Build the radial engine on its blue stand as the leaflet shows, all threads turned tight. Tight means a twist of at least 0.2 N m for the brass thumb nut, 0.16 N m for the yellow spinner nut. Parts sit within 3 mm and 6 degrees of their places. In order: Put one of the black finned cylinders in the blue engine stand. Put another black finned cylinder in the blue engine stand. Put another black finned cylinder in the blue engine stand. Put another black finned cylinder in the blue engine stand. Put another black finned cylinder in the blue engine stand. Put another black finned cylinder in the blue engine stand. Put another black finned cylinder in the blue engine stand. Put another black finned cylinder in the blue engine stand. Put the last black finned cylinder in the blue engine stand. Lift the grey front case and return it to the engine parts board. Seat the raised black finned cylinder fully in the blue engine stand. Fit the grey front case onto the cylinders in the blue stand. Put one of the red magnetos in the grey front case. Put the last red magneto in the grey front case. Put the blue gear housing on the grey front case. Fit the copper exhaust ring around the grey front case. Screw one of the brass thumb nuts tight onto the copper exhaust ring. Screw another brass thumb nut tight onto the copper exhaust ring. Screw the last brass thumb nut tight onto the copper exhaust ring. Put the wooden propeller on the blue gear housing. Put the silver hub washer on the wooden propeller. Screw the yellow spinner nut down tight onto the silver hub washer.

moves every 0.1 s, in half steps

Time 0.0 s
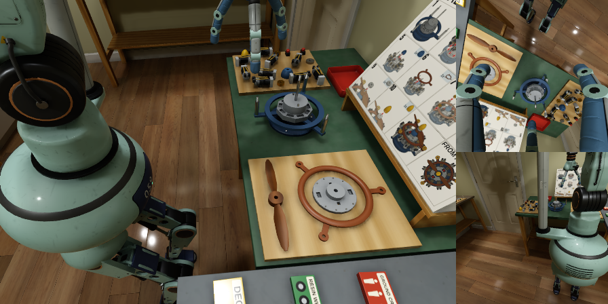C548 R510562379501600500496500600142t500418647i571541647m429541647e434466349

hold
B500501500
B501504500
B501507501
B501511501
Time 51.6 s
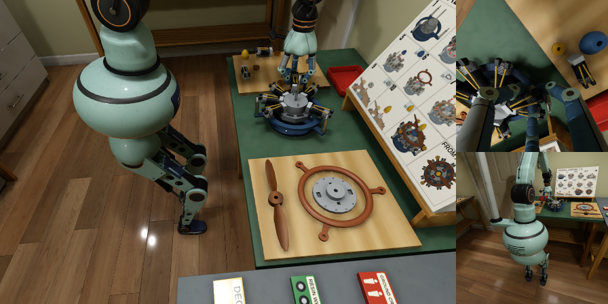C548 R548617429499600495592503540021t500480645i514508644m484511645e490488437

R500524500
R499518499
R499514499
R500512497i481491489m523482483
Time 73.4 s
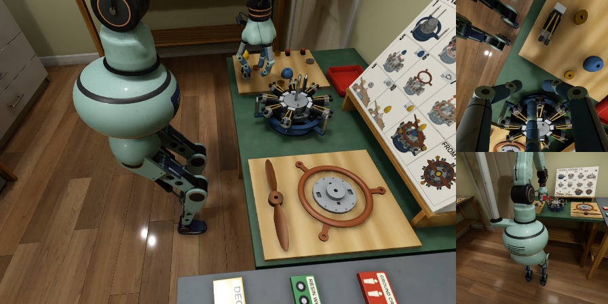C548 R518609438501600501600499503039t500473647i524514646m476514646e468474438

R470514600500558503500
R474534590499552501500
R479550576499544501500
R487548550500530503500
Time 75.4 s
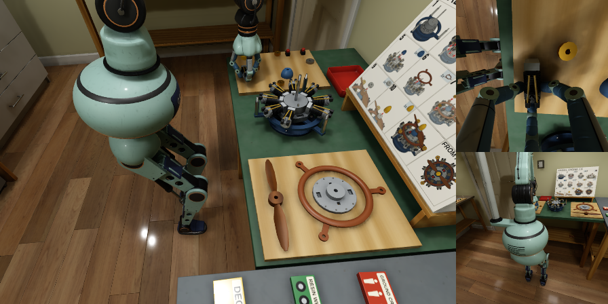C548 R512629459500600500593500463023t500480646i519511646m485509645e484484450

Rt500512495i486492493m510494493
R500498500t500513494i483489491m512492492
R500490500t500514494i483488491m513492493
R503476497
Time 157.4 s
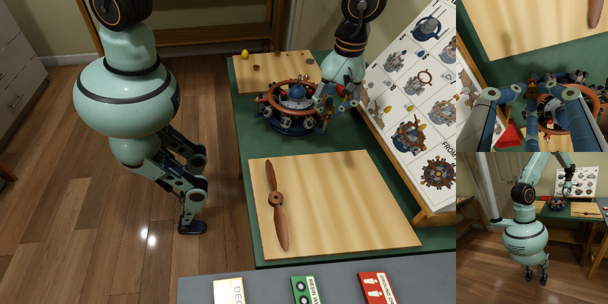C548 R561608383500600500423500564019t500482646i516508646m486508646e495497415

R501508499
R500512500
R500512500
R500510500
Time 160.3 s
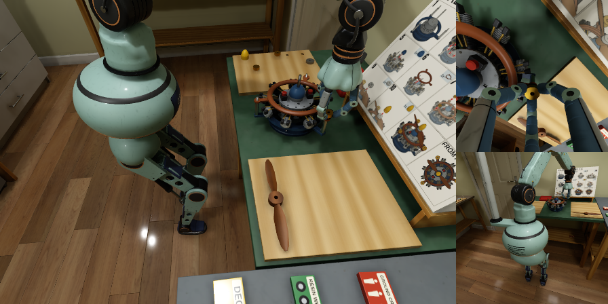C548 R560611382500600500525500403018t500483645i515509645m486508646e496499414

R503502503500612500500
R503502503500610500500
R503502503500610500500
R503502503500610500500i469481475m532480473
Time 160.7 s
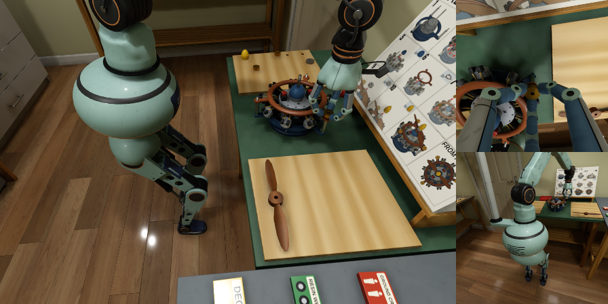C548 R560611383501600500437500423018t500483645i515509645m486508646e496498414

R504502501500612500500
R504502501500610500500
R504502501500610500500
R503502500500604500500t500520489i474485483m525484481
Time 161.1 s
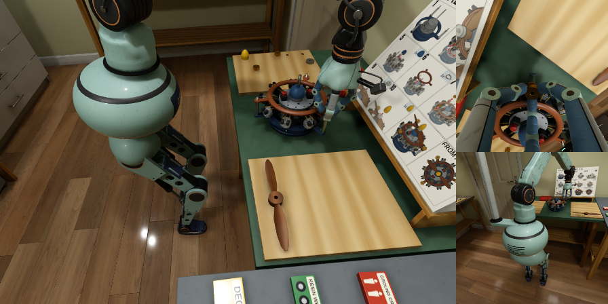C548 R561611383501600500400501495018t500483645i516509645m486508646e496499414

R503500500500564500500t500507497i490495496m509494495
R503498500500514500500t500499500i501501500m499500500
R501496499500454500500t500497500i502502500m497501500
R501496499499406499500t500495500i504502500m496502500
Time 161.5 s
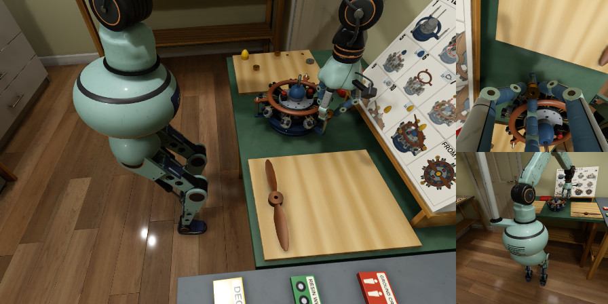C548 R561611383501600500401501517022t500481646i517510646m485509646e496498414

R500496500499386499500t500492500i507503500m492505500
R500498500500384500500m492506500
R500500500500382500500t500496501i504502500m494504500
R500500500501382499500i501501500m498501500
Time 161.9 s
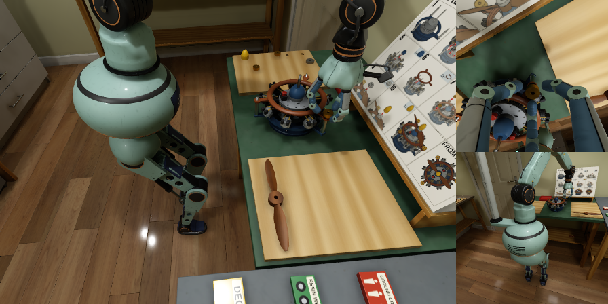C548 R561610383501600500429500429039t500473646i524514646m476514646e496498415

R500500500501382499500
R499500499500384500500
R500500500500382500500
R500500500500382500500
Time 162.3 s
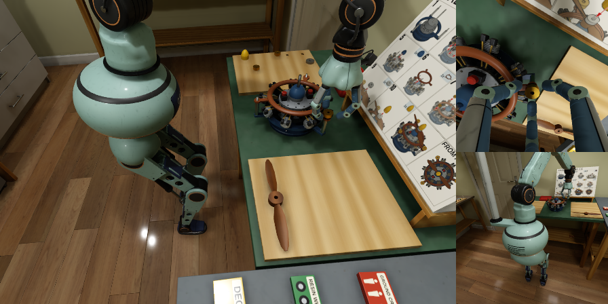C548 R561610383501600500510500400039t500473647i524514646m476514646e496498414

R500500500500382500500
R500500500500384500500
R500500500500382500500
R500500500500382500500
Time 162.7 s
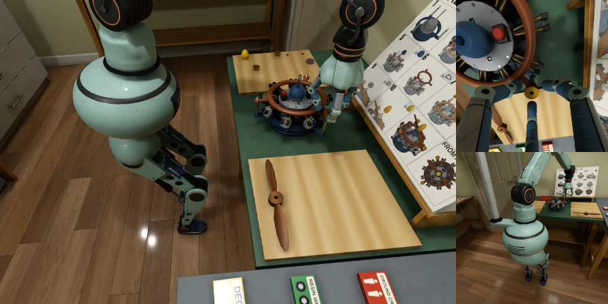C548 R561610383500600500584500445039t500473647i524514646m476514646e496498415

R500500500501384499500
R500500500501382499500
R500500500500382500500
R500500500499382499500
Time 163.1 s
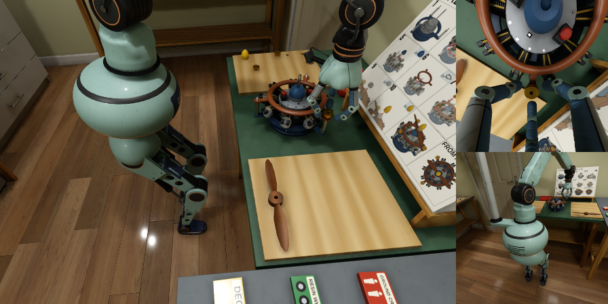C548 R561610383501600500596499529039t500473647i524514646m476514646e496498414

R500500500499382499500
R500500500500382500500
R500500500500384500500
R500500500500382500500
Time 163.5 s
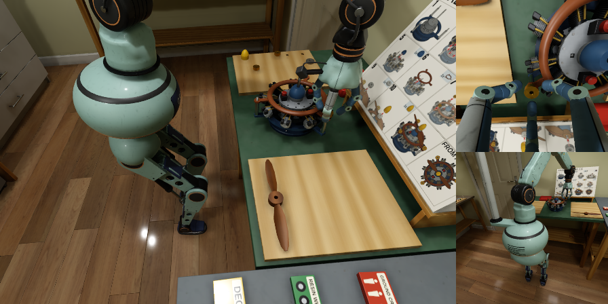C548 R561610383501600500537500593039t500473647i524514646m476514646e496498415

R500502500499382499500
R500502500499382499500t500506500i496497500m504497500
R500502500500382500500t500512500i490494500m510494500
R500502500500392500500t500512500
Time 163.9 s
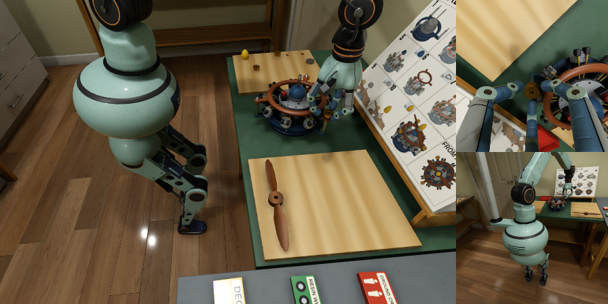C548 R561611383501600500452501588030t500478647i521512646m479512646e496498415

R500502500500432500500t500505500i494497500m508495500
R500500500500476500500t500499499i501500500m502499500
Rt500514493i485490491m516492491
Rt500526485i471482479m529485479
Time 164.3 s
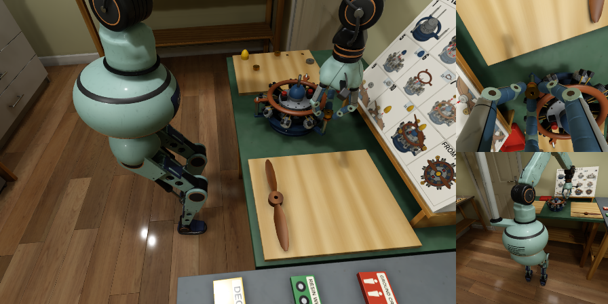C548 R561611383501600500428501569021t500481647i517510647m484508647e496498414

R500500500500508500500t500527484i469481477m530484477
R500500500500548500500t500525485i471482478m528484479
R499500501500594500500i470482478m528483479
R499500501500614500500t500527484i468481475m530482476
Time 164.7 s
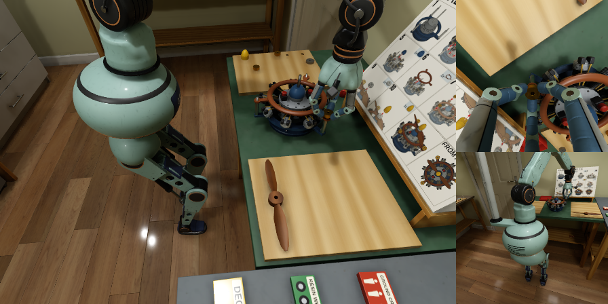C548 R561611382501600500457501590018t500483646i516509646m486509646e496498414

R499500501500616500500t500530481i465480471m533480472
R499498501500618500500t500532478i462478466m536479467
R499498501501618501500m536479468
R500500503501618501500i463478467
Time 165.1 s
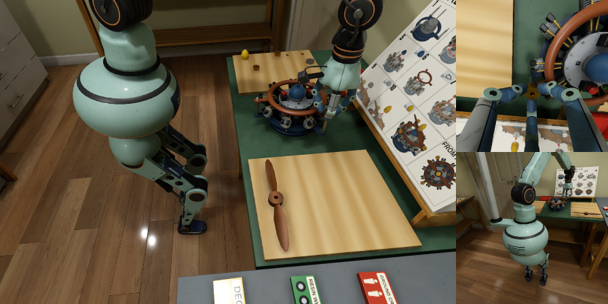C548 R561611382501600500543500590018t500484646i515509646m485508645e496498414

R501500501500616500500
R501498501500618500500
R501498501500616500500
R501500501500616500500
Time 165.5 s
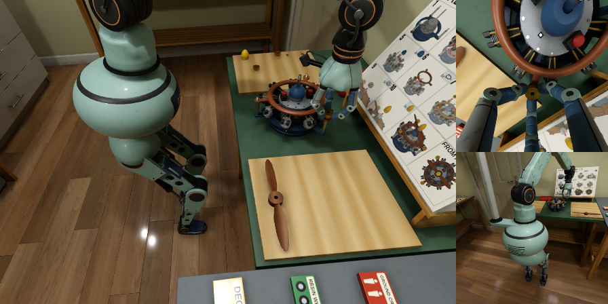C548 R560611382500600500597500525018t500484646i515509646m485508645e496499414

R501498501500618500500
R501498501500616500500
R501500501500618500500
R501500501500620500500
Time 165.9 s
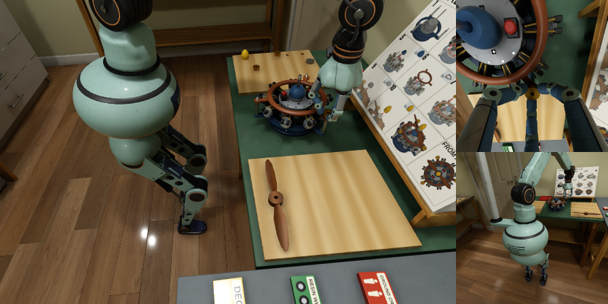C548 R560611383500600500580500440018t500484646i515510646m485508646e496499414

R503498500501616499500
R503498500500616500500
R503500500500618500500t500532479i464476467m537480467
R503500500500618500500
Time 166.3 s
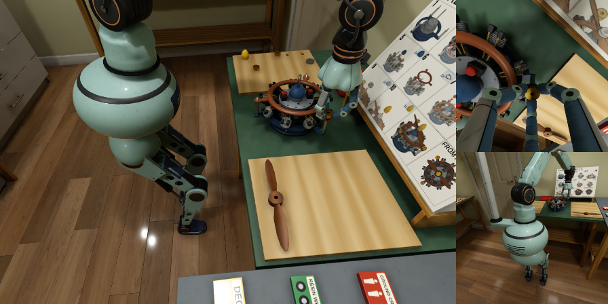C548 R561611383500600500505500400018t500484646i515510646m485508646e496499414

R501498499500618500500
R501500499500618500500
R501500499500618500500
R501498499500618500500
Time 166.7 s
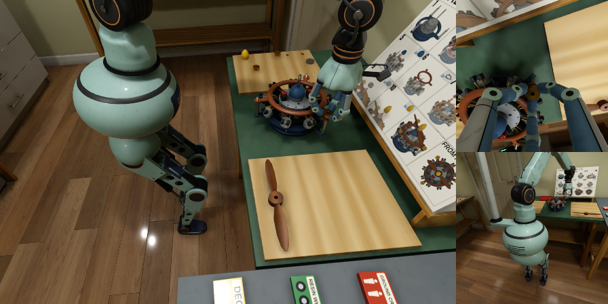C548 R561611383501600500425501434018t500484646i516509646m485509645e496499414

R500500500500616500500
R500500500500616500500
R500498500499608501500t500525486i470482478m529483478
R500498500499570501500t500509496i488493494m511493494
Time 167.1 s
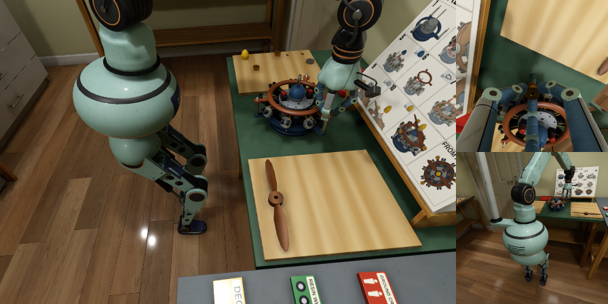C548 R561611383501600500401501513018t500484646i516509646m486509645e496498414

R500496500500518500500t500499500i500501500m499500500
R500494500500454500500t500497500i502501500m497502500
R500494500500406500500t500496500i504502500m496502500
R500496500500386500500t500491500i507503500m493505500
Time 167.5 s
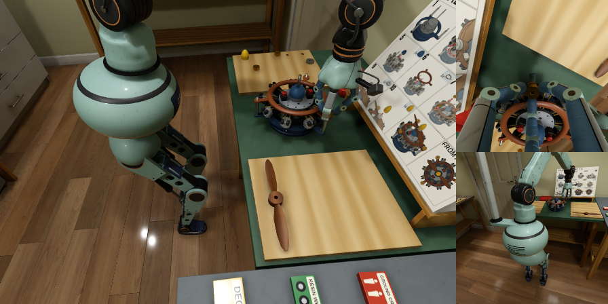C548 R561610383501600500401501488025t500480646i518511647m482510646e496498415

R500498500500382500500i508504500m493504501
R500500500500382500500i504503500m495503501
R500500500501384499500i501501500
R500500500501382499500
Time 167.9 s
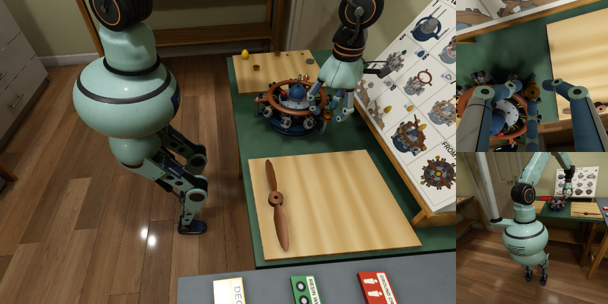C548 R561610383501600500437500422039t500472647i525514647m476514647e495498415

R500500500500382500500
R500500500500384500500
R500500500500382500500
R499500499500382500500
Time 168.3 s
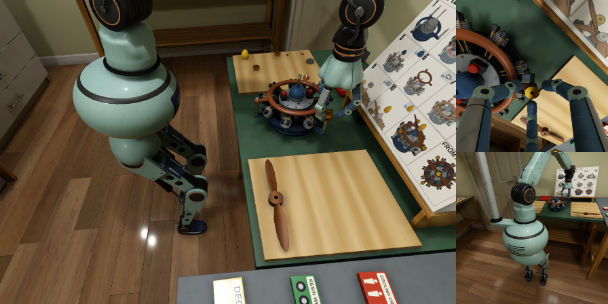C548 R561610383501600500520500402039t500472647i524514646m476514647e496498415

R500500500500382500500
R500500500500384500500
R500500500500384500500
R500500500500384500500
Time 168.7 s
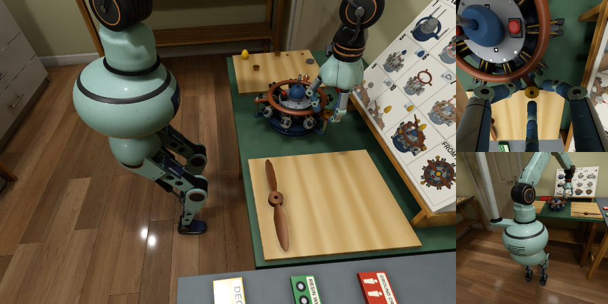C548 R561610383500600500593500464039t500472647i524514646m476514647e496498415

R500500500500382500500
R500500500500380500500
R500500500500382500500
R500500500501382499500
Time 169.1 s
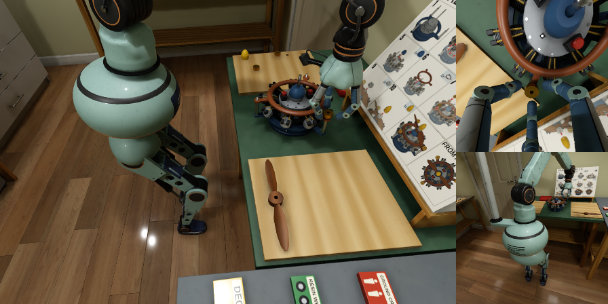C548 R561610383500600500587500549039t500472647i524514646m476514647e496498415

R500500500501382499500
R500500500499382499500
R500500500499384499500
R500502500500382500500
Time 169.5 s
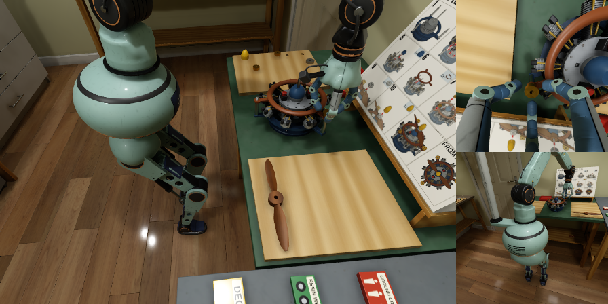C548 R561610383501600500527500596039t500472647i524514646m476514647e495498415

R500504500500384500500t500506500i495497500m505497500
R500506500499382499500t500512500i490494500m511494500
R500504500499392499500t500512500i490494500m511494500
R500502500500432500500t500504499i494497498m506496498
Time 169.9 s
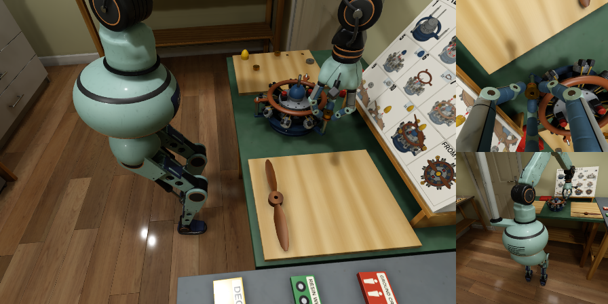C548 R561611383501600500436501577023t500481647i517510647m483510647e496498415

Rt500513493i482489489m518490489
R500502500500496500500t500525484i469481475m531483475
Rt500531479i464478467m537480467
R500498500500508500500t500525484i469481475m531483475
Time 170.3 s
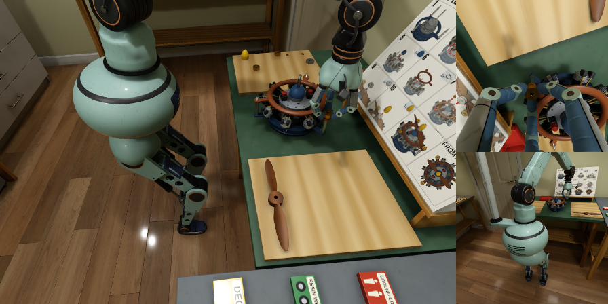C548 R561612383501600500428501569019t500483645i515509645m485508645e496499414

R500498500500550500500t500521488i474484481m526486481
R500498500500594500500
R500498500500614500500t500522487i472482479m528484479
R500498500500618500500t500525485i469481475m531482476
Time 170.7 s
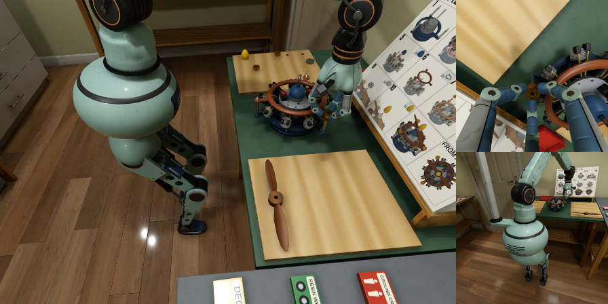C548 R561612382501600500478501598019t500483645i515509645m485509645e496499414

R500498500500616500500t500528482i466479471m534481471
R500498500501618501500t500529481i464478469m535480469
R500498500501618501500
R501498501500616500500
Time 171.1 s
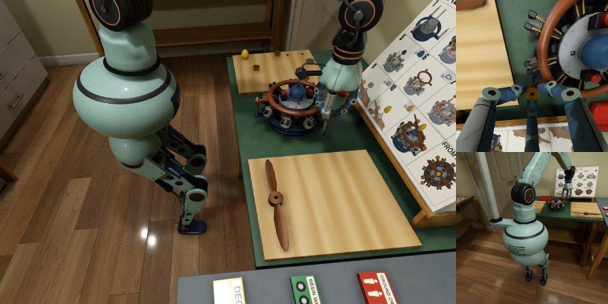C548 R561612382501600500553500585018t500483645i515509645m486509645e496499414

R500498503500616500500
R500498503500618500500
R501498501500618500500
R501498501500616500500
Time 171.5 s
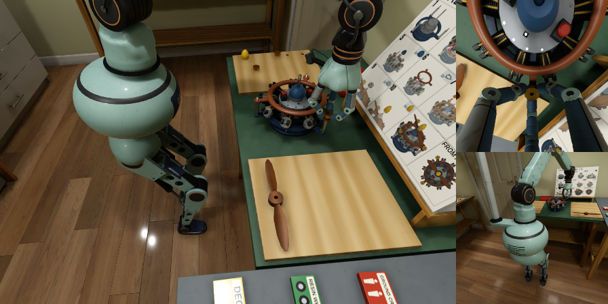C548 R561612382501600500600499502018t500483645i515509645m485508645e496499414

R501498501501616501500
R501498501501616501500
R501498501500620500500
R501498501500618500500
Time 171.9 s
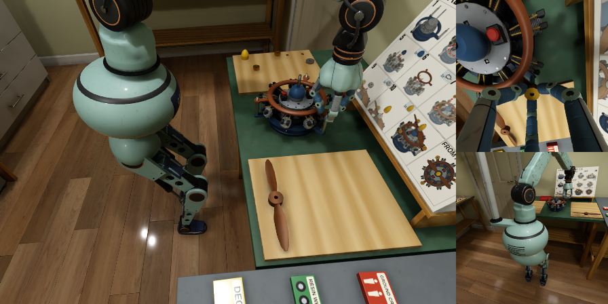C548 R561612382500600500565500424018t500483645i515509645m485508645e496499414

R501498501500618500500
R501498501500618500500
R501498501500618500500
R501498501500616500500
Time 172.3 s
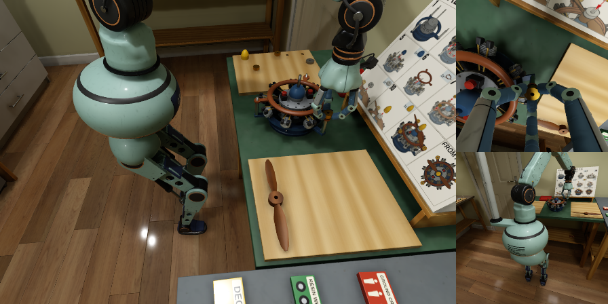C548 R561612383501600501482501402018t500483645i515509645m485508645e496499414

R501498501500616500500
R501498501500620500500
R501498501500618500500
R501498501499618501500
